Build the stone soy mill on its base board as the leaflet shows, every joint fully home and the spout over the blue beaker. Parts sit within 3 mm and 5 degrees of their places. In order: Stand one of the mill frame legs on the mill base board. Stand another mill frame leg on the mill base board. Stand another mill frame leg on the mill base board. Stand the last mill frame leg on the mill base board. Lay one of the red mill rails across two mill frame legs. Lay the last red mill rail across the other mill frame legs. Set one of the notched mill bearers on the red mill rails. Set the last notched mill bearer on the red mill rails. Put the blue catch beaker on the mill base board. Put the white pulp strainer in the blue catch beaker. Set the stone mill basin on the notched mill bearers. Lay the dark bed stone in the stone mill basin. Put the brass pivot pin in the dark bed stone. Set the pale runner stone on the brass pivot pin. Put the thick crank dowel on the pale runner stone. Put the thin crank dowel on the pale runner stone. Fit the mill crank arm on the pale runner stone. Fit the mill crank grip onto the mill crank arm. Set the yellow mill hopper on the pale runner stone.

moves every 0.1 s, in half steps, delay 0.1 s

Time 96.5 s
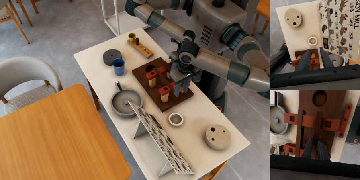C554 R550783478479597488584524549019e496692529 L548737411499600500413499450039e627688385

R504502505506500489500
R504506505512500480500
R501508504515500473500e468536527
R501510504515500471500
R501510502513500473500
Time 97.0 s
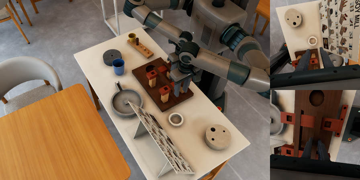C554 R551784478491600496586510550019e492697533 L548737411499600500413499450039e628688385

R501510502510500481500
R501508502
R501506502
hold
hold
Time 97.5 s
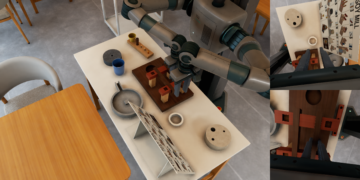C554 R551786478500600500587500550019e490701534 L548737411499600500413499450039e628688385

hold
R501500502500500500510
R501500502500500500519
R501498502
R501494502
R501474502
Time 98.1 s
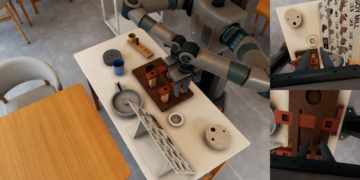C554 R551786478500600500587500550038e490701534 L548737411499600500413499450039e628688385

R498452505
R479426512
R452412525500500500514
R413416542
R380434557500500500527
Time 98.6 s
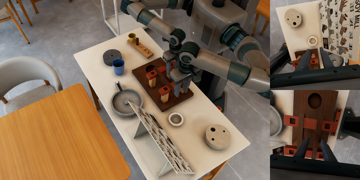C554 R545773481500600500587500550052e487695542 L548737411499600500413499450039e628688385

R359454567
R347472571500500500523e449508642
R344484573
R343494575501498502513
R344502575
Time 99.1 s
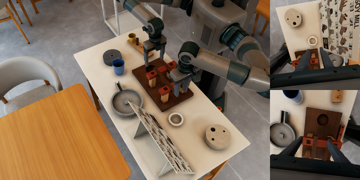C554 R515767494500600499586500550109e477696570 L548737411499600500413499450039e628688385

R343508575
R344516573
R344524573e489538599
R347536571e492538586
R353546569
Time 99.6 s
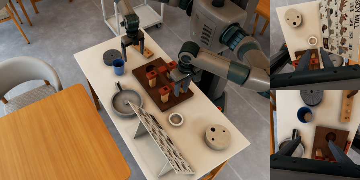C554 R484771508500600499586500551109e474703593 L548737411499600500413499450039e628688385

R371556560
R392564552501500502500
R424564536
R453560522
R478542510
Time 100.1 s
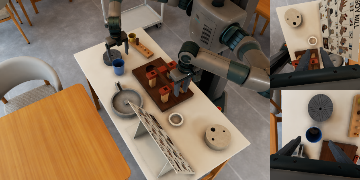C554 R464783517500600500586500551109e473712602 L548737411499600500413499450039e628688385

hold
hold
R501500502500500500500
hold
hold
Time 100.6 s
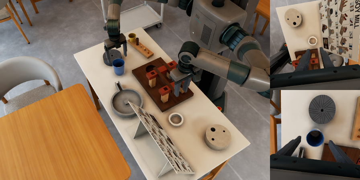C554 R462786518500600500586500551109e473714602 L548737411499600500413499450039e628688385

hold
R504524499
R507550497
R507574497
R506580498e496538489
R503574501
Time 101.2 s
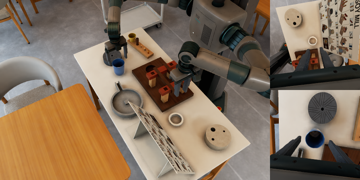C554 R463794517500600500586500551109e472719601 L548737411499600500413499450039e628688385

R503560501
R501538502
hold
R501506502
hold
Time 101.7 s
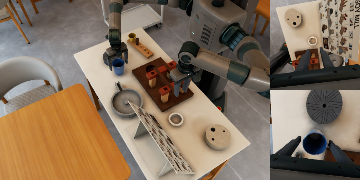C554 R463803517500600500586500551109e472722601 L548737411499600500413499450039e628688385

hold
R503498501500500500460
R503498501500500500460
R503498501500498500460
R501498502500498500490
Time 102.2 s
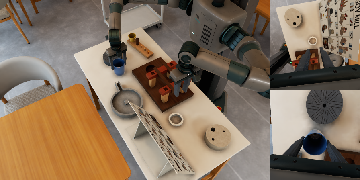C554 R463804517500600500586500551083e472722601 L548737411499600500413499450039e628688385

R501498502500500500490
R501498502500500500490
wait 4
R504476500
R511454502
R537430501
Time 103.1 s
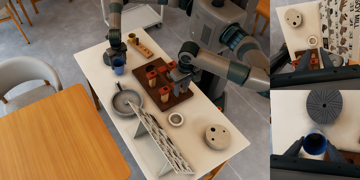C554 R463801517500600500586500552083e472721601 L548737411500600500413499450039e628688385

R568422499
R604428499500502500500
R632442497e502462489
R649458497e501466476
R657472496e500472461 L501498502
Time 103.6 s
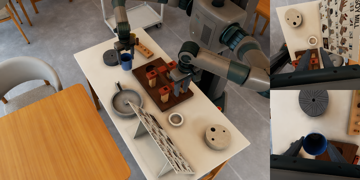C554 R483789516499600500586501551083e473714600 L548737411500600500413499450039e628688385

R658486497e499478453
R656498498499502498500
R641510499
R621522498
R591532497
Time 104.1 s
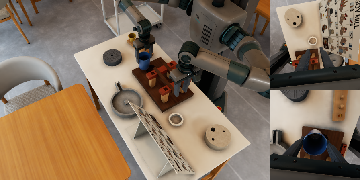C554 R513789515499600500587501550083e472711590 L548737411499600500413499450039e628688385

R561536498
R535526502
R516514502
hold
hold
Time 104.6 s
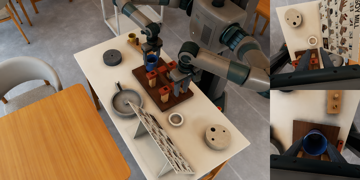C554 R519794515500600500587500550083e472714585 L548737411499600500413499450039e628688385

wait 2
R503502501
R503508503501500502500
R503512503
R503512503
R503512501
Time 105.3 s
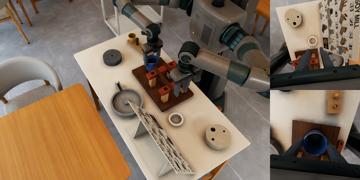C554 R519796515499600500587500550083e472715584 L548737411499600500413499450039e628688385

R501512502
R501512502
R501512502
R501510502498500501500
R501510502
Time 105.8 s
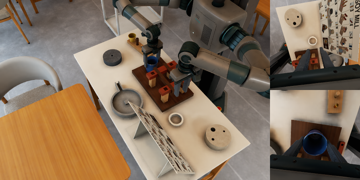C554 R519798515499600500587500550083e472717583 L548737411499600500413499450039e628688385

R501510502
R501512504
R501512502
R501512502
R503510501
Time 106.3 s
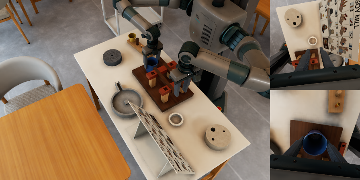C554 R519801515499600500587501550083e472720584 L548737411499600500413499450039e628688385

hold
hold
R501498502
hold
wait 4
R501498502500500500510 L505520509500500500503
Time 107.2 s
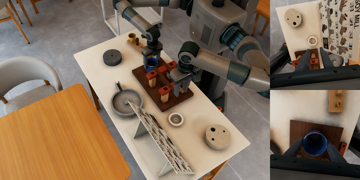C554 R519801515499600500587501550085e472720583 L548737411499600500413499450039e628688385

R501498502500500500517 L508548516500500500521
L512584521
R501496502 L513610523500500500535
R501476502 L513632523e502550484
R501450502 L512644521500500500526
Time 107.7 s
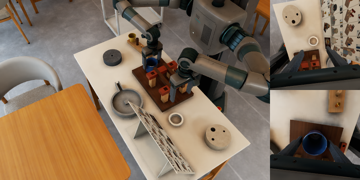C554 R519801515499600500587501550100e472719584 L550753414500600500413500450095e629695383

R501416502 L510652520
R497390508 L508654516
R477370519 L507654512
R456360536e514418576 L505648509e486562491
R427368556e517432607 L505636509
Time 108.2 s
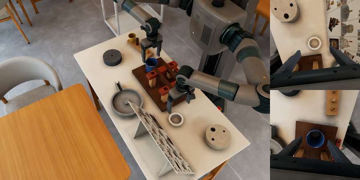C554 R516780517499600500587501550100e473706590 L551784417500600500413500450115e627708380

R404382573e521452627 L503618507
R385406587e524476634 L502594506
R373424594 L501570504
R366442598502502499500 L501542502
R365456599
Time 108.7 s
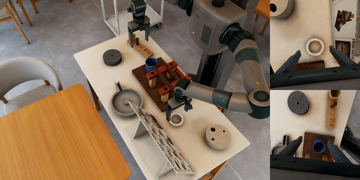C554 R494761533500600499587500550100e478701616 L552803417500600500413500450115e625715379

R371470594 L501506502
R385482585
R406490568e518512553
R428494553e514508535
R455496534
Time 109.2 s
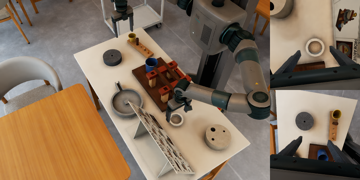C554 R472757548501600499587500549100e482705632 L551804417500600500413500450115e625716379

R479498517 L502498499
hold
hold
hold
hold
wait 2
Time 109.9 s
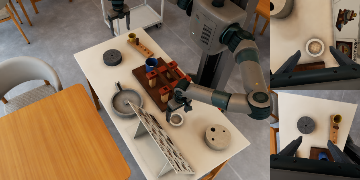C554 R469757550500600500587500549100e483705633 L551804417500600500413500450115e625716379

R502498499 L502498499
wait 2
L503518501
L501536502
L501554502
L501558502
L501552502
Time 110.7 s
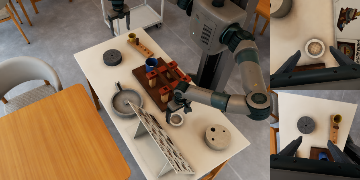C554 R469757550500600500587500549100e483705633 L551809417500600500413500450115e624719379

L503540503
L503524501
hold
L501504502
L501500502
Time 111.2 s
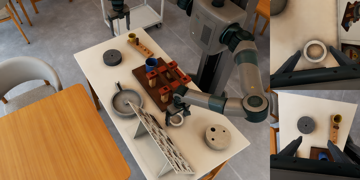C554 R469757550500600500587500549100e483705633 L551816417500600500413500450115e623722379

L501498502500502500460
L501498502500502500460
L503498501500500500460
L503498501500500500460
L502498499500500500490
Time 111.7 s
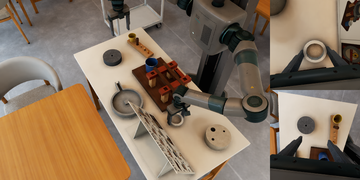C554 R469757550500600500587500549100e483705633 L551816417500600500413500451087e623722379

L500498500500500500490
L500498500500500500490
hold
hold
L503498501
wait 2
L503472501
L501444502e506470500
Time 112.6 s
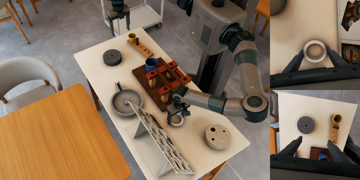C554 R469757550500600500587500549100e483705633 L552816417500600500413500451087e623722379

L499406503e511454500
R503498501 L500380506e511444502
L497358514e507434506
L495346526500500500500e496426512
L486344546498500501500
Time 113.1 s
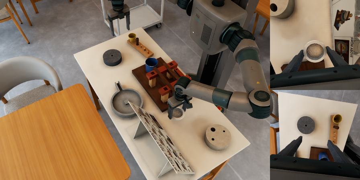C554 R469757550500600500587500549100e483705633 L551793419499600500413499451087e625711379

L481348567497500503500
L472366594497500503500
L465386616498500505500e416416539
L460410635498500505500
L455430646498500505500
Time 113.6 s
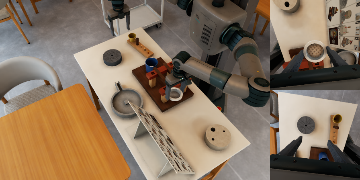C554 R469757550500600500587500549100e483705632 L544766440496600497413495451087e613695385

L452450655496500506500
L449466659497500508500e364438582
L451480662497500508500e360444594
L451492662499500509500e364452604
L451504662499500509500e365462612
